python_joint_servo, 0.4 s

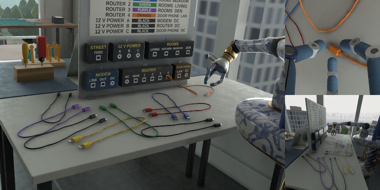R joints 42 88 71 47 -30 88 74, 619 -41 864, -14 70 -70, 16 -68 -71, 29, tips 0 -22 146, 20 11 146, -20 11 146. Torso joints 538. Base. Camera -709 979 1315, 85 -41 -32, -41 -91 7
arm.servo_j([0.729, 1.533, 1.241, 0.813, -0.527, 1.530, 1.299])
arm.gripper.move(0.029)
arm.move_thumb(0.000, -0.022, 0.146)
arm.move_index(0.020, 0.011, 0.146)
arm.move_middle(-0.020, 0.011, 0.146)
torso.move(0.538)
base.move(0.000, 0.000, 0.000)

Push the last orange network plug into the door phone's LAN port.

arm.servo_j([0.727, 1.539, 1.234, 0.825, -0.532, 1.511, 1.290])
arm.move_thumb(0.000, -0.021, 0.146)
